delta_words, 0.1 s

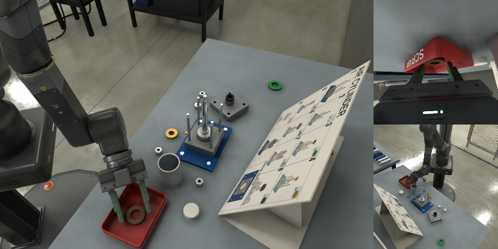R -155 634 270, 25 66 -71, 94 0 34, 57. Base. Camera 660, -3 76 65, 100 4 0

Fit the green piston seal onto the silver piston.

R up 11 near 1 B500500500
